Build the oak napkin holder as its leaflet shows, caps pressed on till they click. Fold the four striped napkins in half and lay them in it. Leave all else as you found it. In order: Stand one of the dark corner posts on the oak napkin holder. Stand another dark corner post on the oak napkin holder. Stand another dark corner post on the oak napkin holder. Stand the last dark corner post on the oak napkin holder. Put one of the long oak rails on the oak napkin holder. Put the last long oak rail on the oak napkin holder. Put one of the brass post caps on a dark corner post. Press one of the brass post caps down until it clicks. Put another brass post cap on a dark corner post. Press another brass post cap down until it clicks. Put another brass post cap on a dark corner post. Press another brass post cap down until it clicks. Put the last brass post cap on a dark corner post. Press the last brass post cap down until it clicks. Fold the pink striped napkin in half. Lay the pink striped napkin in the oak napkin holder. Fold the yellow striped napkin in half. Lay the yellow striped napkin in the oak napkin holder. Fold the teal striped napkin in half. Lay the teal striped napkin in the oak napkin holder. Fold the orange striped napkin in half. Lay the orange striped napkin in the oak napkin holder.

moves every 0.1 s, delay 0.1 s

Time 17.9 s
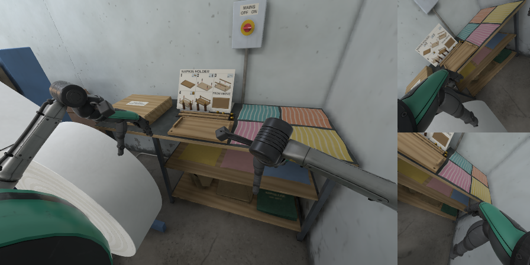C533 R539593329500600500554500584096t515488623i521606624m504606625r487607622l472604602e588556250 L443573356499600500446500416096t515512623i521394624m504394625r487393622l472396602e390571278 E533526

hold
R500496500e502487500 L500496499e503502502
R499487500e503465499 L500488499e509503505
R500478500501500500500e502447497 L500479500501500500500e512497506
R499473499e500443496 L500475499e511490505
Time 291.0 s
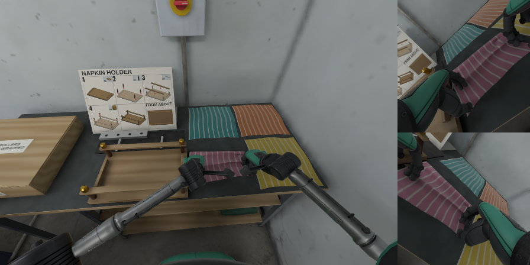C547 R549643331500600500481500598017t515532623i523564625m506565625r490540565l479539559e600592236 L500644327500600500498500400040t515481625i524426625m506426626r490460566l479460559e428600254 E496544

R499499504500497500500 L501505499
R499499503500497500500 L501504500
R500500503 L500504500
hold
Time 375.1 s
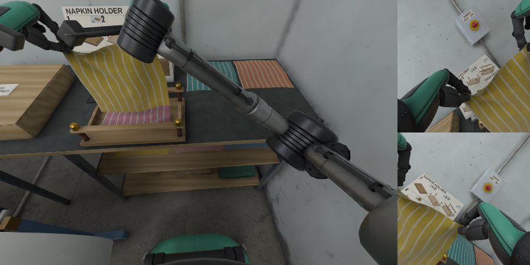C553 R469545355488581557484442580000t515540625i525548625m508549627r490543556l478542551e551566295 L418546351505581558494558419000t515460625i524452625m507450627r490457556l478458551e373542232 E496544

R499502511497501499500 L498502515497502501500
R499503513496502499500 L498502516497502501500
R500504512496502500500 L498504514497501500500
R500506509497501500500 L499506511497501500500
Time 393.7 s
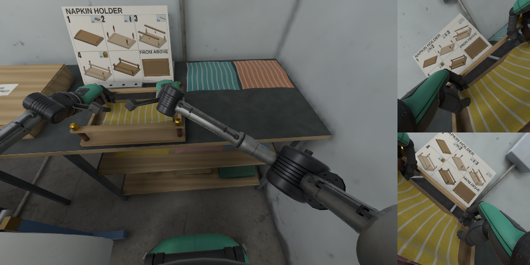C553 R469604365491593535478464591018t515530624i523564625m506563625r490541562l478539556e553581284 L416604361503593536493536407018t515469624i524436625m506436625r490460565l479461559e383567242 E496544

Rt500501500i500498500r500500502 Lt500499500m500501500r500500501
R500499499m500499500r500500502l501500501
Rl501500501 L500499499
Rr500500502
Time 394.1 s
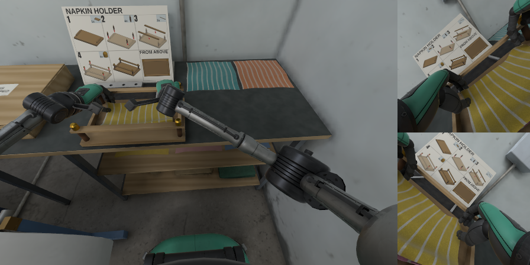C553 R469604365491593535478464591017t515531624i523563625m506563625r490541565l479540559e553581284 L416604361503593536493536407017t515469624i524437626m506437625r490460566l479461560e383567242 E496544

hold
R501499499 L500499499
R501498499 L500498499
R500495499 L501495499
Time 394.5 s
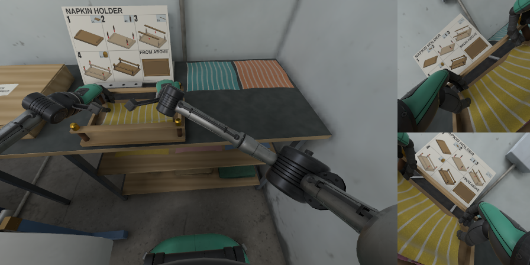C553 R469604365491593535478464591017t515531624i523562625m506563625r490541566l479540559e553581284 L416604361503593536493536407017t515469624i524437626m506437625r490460566l479461560e383567241 E496544

R500491499 L501492499
R500489499 L500489499
R500489499 L500488498
R500486497499500500500 L500485498499501500500
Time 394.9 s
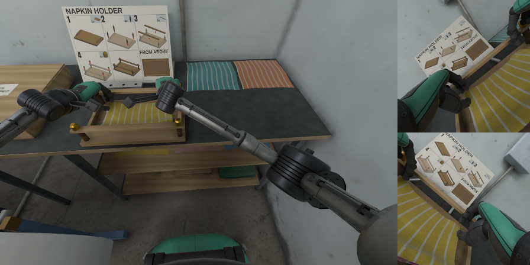C553 R470600365492593535478464591017t515531624i523562625m506563625r490541566l479540559e553581284 L416601360503593536493536407017t515469624i524437626m506437625r490460566l479461560e382566241 E496544

R500482496 L500482497
R500478494498501499500 L501478495498501500500
R501477494497501499500 L501477494498500500500e494486500
R500475493 L500475494498500501500
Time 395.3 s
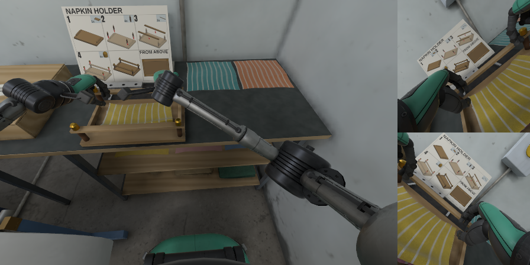C553 R470594363492594534479465591017t515531624i523562625m506563625r490541566l479540559e553579286 L416595359504594534492534406017t515469624i524437626m506437625r490460566l479461560e380562241 E496544

R500476493498500500500 L500476494498500501500
R500480494498501500500 L500481495498501500500
R501485497 L500486497498501500500
R500492498499500499500e500495505 L500492499
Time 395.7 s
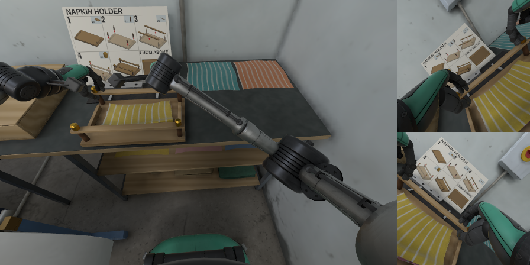C553 R470584360493595531480468593017t515531624i523562625m506563625r490541566l479540559e551577288 L416585357503595531491532406017t515469624i524437626m506437625r490460566l479461560e378557241 E496544

hold
hold
hold
hold
R500505501499500500500t500503500i501497500m500497500 L501504500498500500500t500497500i500504500m500503500
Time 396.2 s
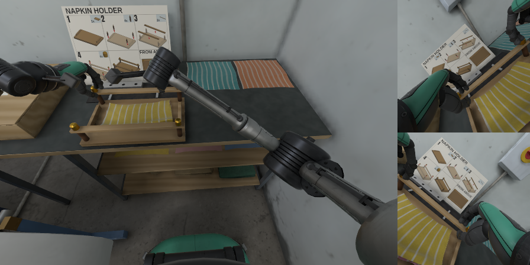C553 R470583360493595530479469593017t515531624i523562625m506563625r490541566l479540559e551575289 L416583356503595531491531405017t515469624i524437626m506437625r490460566l479461560e378557241 E496544

R499510502497500500500t500505500i501495500m500495500 L501510501497500500500t500495500i500506500m500505500
R498516502495500499500t500505500i500495500m500495500 L502516502495500500500t500495500i500506500m500505500
R497520503494500498500t500505500i500495500m500495500 L502520503494500501500t500495500i500507500m500505500
R496523503493500498500t500505500i500495500m500495500 L503522503493500501500t500495500i500506500m500505500
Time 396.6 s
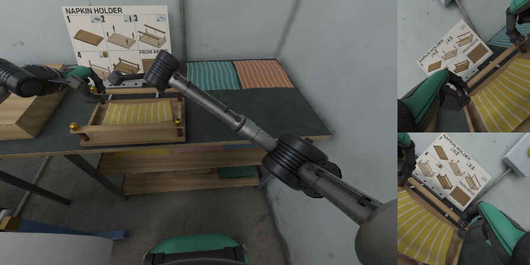C553 R469588360494597525479474594008t515535624i524558625m506558625r490541566l479540559e550576288 L417588357503597526491526404008t515465625i524443626m506442625r490460566l479461560e379558243 E496544

R497523503493500499500t500505500i500495500m500495500 L502522503493500501500t500495500i500506500m500505500
R498522503493500499500t500505500i500495500m500495500 L502521503493500501500t500495500m500506500
R498520503494500499500t500501499i499499499m500499499 L503520502494500500500t500498499i499503499m500502499
R498515502t500507497i499496498m500496498r500500499 L502516502t500491497i498506498m500505498r500500499l500500499
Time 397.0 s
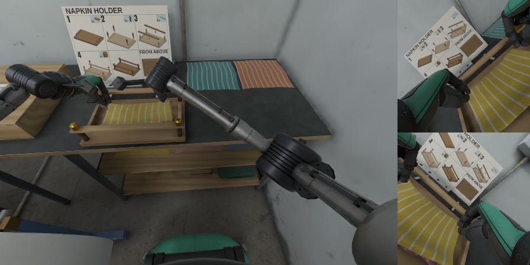C553 R468597361496599515478484596000t515541625i524552626m506552626r490541566l479540559e547576288 L417597357502599516491516402000t515459625i524448626m506448626r490460566l479461560e382562247 E496544

R499510501t501514494i498492497m499493496r500500497l500500498 L500511501t501484494i498508496m499507496r500500497l501500497
R499508500500500500500t502521491i498489496m499489495 L500508500t502483493i498508496m499508496
R500508500t501512496i498493498m499494498r500500497l501500497 L501507500t501493498i499504499m500503499r500500497l501499497
R500508501t500503500i499498500m500499500r500500497 L501508500t501498500i499501500m500501500r500500497l501499497
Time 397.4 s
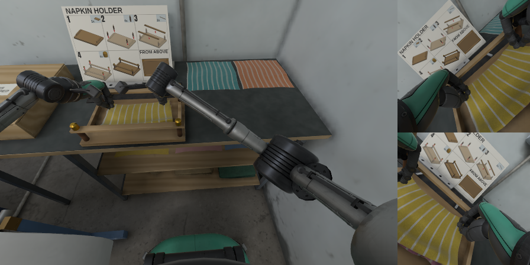C553 R468602362497599513478486597000t515544623i524550625m506550624r490540564l479540557e546576287 L418602358502599514491514401000t515456623i524450625m506450624r490460563l479461557e384564248 E496544

R500508501t500501500i499499500l501501498 L500508501i499502499r500500497
R499508501r500500497l500500498 L500508500r500499498l500499498
R499507501t501503499r500501498l500501498 L500507500t501497499l499500500
R500506500l500500499 L500506500i500499500r500499501l500500501
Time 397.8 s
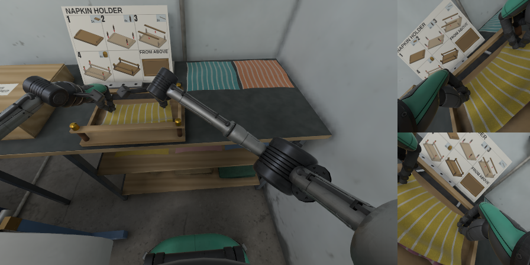C553 R467605362497599513478486597000t515542624i524551626m506550625r490540561l479540555e545577287 L418606358502599514491514401000t515459625i523451625m506449625r490459560l479460554e384565248 E496544

R500504500r500501500 L500504500t501497499l500500502
L501502500
R500500500l500500501 Li501499500l500500501
L500500500t501492497i500503499m500503499
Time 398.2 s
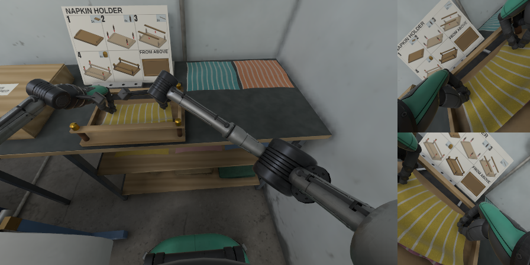C553 R467607363497599513478486597000t515542624i524551626m506550625r490541560l479540554e545578286 L418607358502599514491514401000t514459625i523452625m506449625r490459562l479460556e385566248 E496544

Lt502484493i498507497m500506496r500500499l500500499
Lt503478491i497510496m499509495r499500497l500499498
Li497510496
Lr500500497l501499498
Lr500499497l500499498
Ll500499498
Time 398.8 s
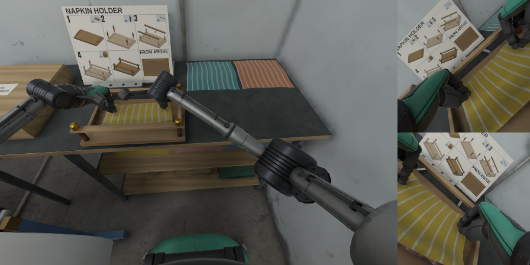C553 R467607363497599513478486597000t515542624i524551626m506550625r490541560l478540555e545578286 L418607358502599514491514401000t514456624i524454624m505450624r490459559l478459554e385566248 E496544

Lt502490496i497502499m501505498
Li498501499m501504498r500499500l501501500
Lt502496498i499499500m501502499r500499498l500500498
Lt501499499i501498500m499500500r500499500l501500500
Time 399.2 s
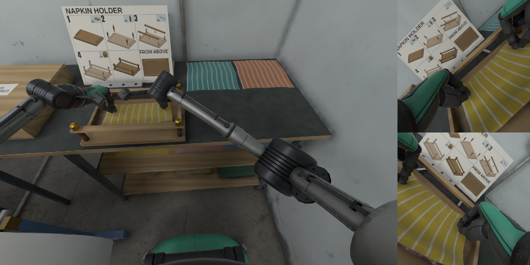C553 R467607363497599513478486597000t515542624i524551626m506550625r490541560l478540555e545578286 L418607358502599514491514401000t514456624i523452625m506450625r490458557l478458552e385566248 E496544

Lt501500499i501497500m499500500r500501503l501501502
Lt501498499i501498500r500502505l501502504
Lt501497499
L500500499
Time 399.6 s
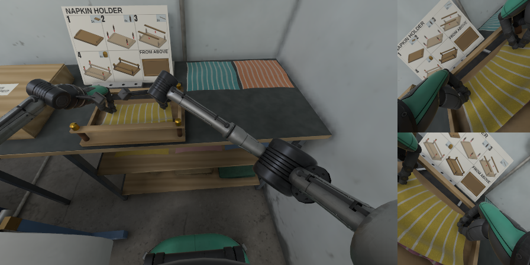C553 R467607363497599513478486597000t515542624i524551626m506550625r490541560l478540555e545578286 L418607358502599514491514401000t514459624i524452625m505449625r490458559l479460554e385566248 E496544

R500500499 L500500498
R500500497 L500500497t501496499i500499500m501501499
R501500496 L500499497t502490497i499504499m500504498
R501500496 L501499496t503482493i498507497m500508496r500499499l500499499
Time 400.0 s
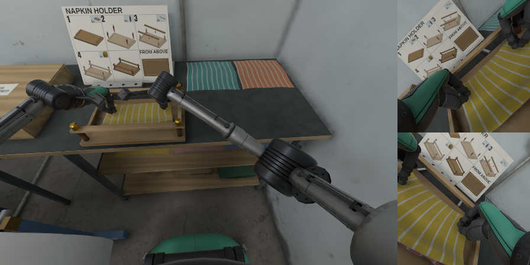C553 R467607362497599513478486597000t515542624i524551626m506550625r490541560l478540555e546578286 L418608358502599514491514401000t514458624i524453625m505449625r490459561l479460555e384566248 E496544

R501500496 L501499496t503479491i497509496m499509495r500499498l500499498
R500500496 L501500496m500509495r500499497
R500500496 L500500496t503481492m500509495l500499498
L500500497i496507497r500499497l500499498
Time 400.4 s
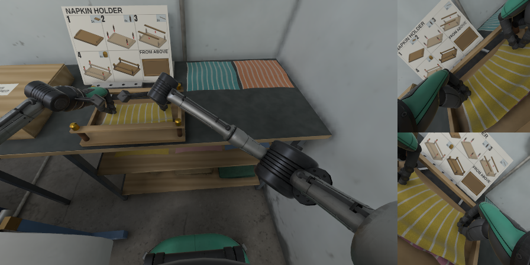C553 R467607360497599513478486597000t515542624i524551626m506550625r490541560l478540555e546579285 L418607356502599514491514401000t514454623i525454624m504450624r490458559l478459553e384565246 E496544

R501500498 L500500498t503485494i496505497m500508496
Lt502490496i497503498m500506497r500499499
Li497505498r499499498l500499498
Lt503485494i497510496m500509495r499499499l500499499
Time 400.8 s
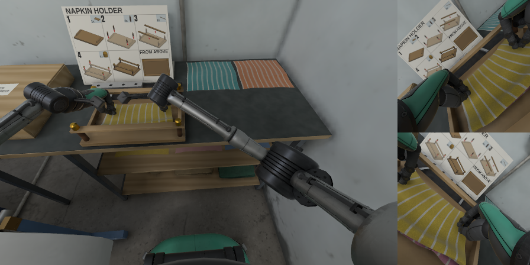C553 R468607360497599513478486597000t515542624i524551626m506550625r490541560l478540555e547579285 L418608355502599514491514401000t514453623i524452625m505450625r490457556l478458552e383565246 E496544

Rt500506498i499497499m500498499 Lt503483492i496512495m500510494
Rt501514495i498493497m500494497
Rt502521491i497490495m499491495r500501498l500500498 Lm499510495l501501500
Rr500501497l500501498
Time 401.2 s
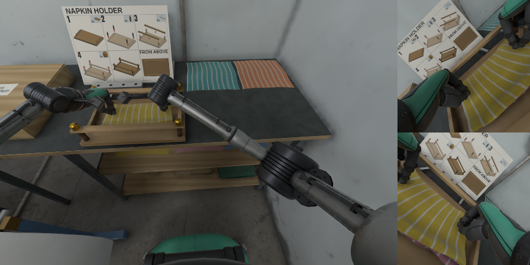C553 R468607360497599513478486597000t515543624i524551625m506550625r490541560l478540555e547579285 L418608355502599514491514401000t514453623i523452625m506449625r489456555l478457550e383565246 E496544

Rt502519492
Rr500501498l500501498 Lt504484493
Rt503517492r500501498
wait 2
Rt502510496i498493498m501495498r499501498l500501498
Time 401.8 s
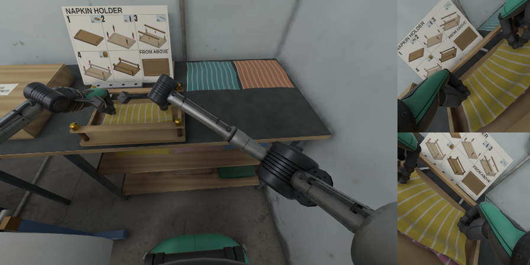C553 R468607360497599513478486597000t515546623i523551625m505550624r490543556l478542552e547579285 L418608355502599514491514401000t513453623i523452625m505450625r489456555l478458550e383565246 E496544

Rt500501499i500498499m501499499
Rt500499500i500498500m501500500r499500500l501500500
Rt500501499r500499503l501499502
Rt501510496i499494498m499495498r500498504l501498503
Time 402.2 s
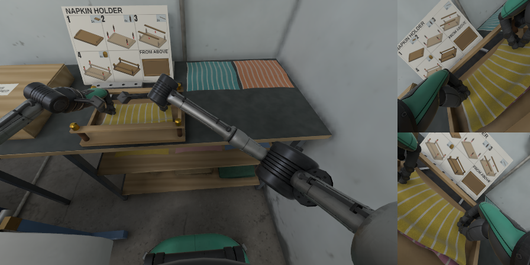C553 R468607360497599513478486597000t515543624i524551626m506551625r489543555l478542550e547579285 L418608355502599514491514401000t513453623i523452625m505450625r489456555l478458550e383565246 E496544

Rt502518492i497490495m499491495r500499502
Rt502516494i497492496m500492496r500501498l500500499
Rt500505498i499497499m500498499r500501498
Rt500499500i500499500m500501500r500501498
